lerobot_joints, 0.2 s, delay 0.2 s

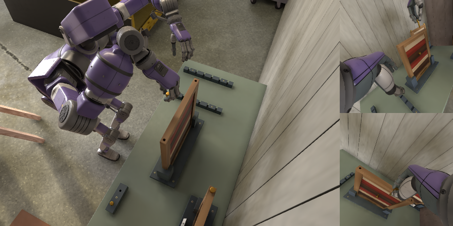R joints 151 39 -67 89 78 -109 52, 545 -179 1170, 0 0 -100, 99 -11 0, 6, tips 15 39 124, 21 59 126, 3 60 126, -12 54 122. L joints 137 68 -77 122 97 -52 28, 496 120 1043, 11 -37 -92, -79 53 -31, 58, tips 15 -10 124, 21 -84 126, 4 -84 126, -13 -84 122. Torso joints 288. Base. Camera 713 -639 1818, -17 50 -85, 95 32 0
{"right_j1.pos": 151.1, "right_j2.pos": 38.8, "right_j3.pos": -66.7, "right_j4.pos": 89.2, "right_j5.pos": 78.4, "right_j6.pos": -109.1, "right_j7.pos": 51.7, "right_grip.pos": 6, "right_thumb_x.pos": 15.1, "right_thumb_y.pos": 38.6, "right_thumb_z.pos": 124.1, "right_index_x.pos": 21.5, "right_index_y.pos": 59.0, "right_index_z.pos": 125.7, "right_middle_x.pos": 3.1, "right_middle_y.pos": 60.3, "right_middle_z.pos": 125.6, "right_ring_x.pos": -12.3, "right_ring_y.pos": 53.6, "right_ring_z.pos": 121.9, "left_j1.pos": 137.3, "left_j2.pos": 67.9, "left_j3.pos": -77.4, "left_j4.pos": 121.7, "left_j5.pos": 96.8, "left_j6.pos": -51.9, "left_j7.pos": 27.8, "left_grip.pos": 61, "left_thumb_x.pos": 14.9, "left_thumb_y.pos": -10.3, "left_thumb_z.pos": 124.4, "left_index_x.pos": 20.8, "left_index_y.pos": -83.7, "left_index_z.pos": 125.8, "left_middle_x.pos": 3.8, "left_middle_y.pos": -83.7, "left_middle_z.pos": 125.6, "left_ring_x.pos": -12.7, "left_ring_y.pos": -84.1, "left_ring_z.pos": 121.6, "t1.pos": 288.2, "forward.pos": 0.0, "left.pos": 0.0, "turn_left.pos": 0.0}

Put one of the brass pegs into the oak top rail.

{"right_j1.pos": 150.8, "right_j2.pos": 23.9, "right_j3.pos": -69.3, "right_j4.pos": 77.6, "right_j5.pos": 73.8, "right_j6.pos": -106.1, "right_j7.pos": 54.8, "right_grip.pos": 0, "right_thumb_x.pos": 16.1, "right_thumb_y.pos": 57.6, "right_thumb_z.pos": 116.0, "right_index_x.pos": 20.5, "right_index_y.pos": 45.0, "right_index_z.pos": 119.7, "right_middle_x.pos": 4.1, "right_middle_y.pos": 50.3, "right_middle_z.pos": 120.6, "right_ring_x.pos": -12.4, "right_ring_y.pos": 53.5, "right_ring_z.pos": 121.9, "left_j1.pos": 137.3, "left_j2.pos": 68.0, "left_j3.pos": -77.4, "left_j4.pos": 121.8, "left_j5.pos": 96.8, "left_j6.pos": -51.8, "left_j7.pos": 27.8, "left_grip.pos": 61, "left_thumb_x.pos": 14.9, "left_thumb_y.pos": -10.4, "left_thumb_z.pos": 124.4, "left_index_x.pos": 21.0, "left_index_y.pos": -83.1, "left_index_z.pos": 125.9, "left_middle_x.pos": 3.9, "left_middle_y.pos": -83.1, "left_middle_z.pos": 125.7, "left_ring_x.pos": -12.6, "left_ring_y.pos": -84.7, "left_ring_z.pos": 121.7, "t1.pos": 288.7, "forward.pos": 0.0, "left.pos": 0.0, "turn_left.pos": 0.0}
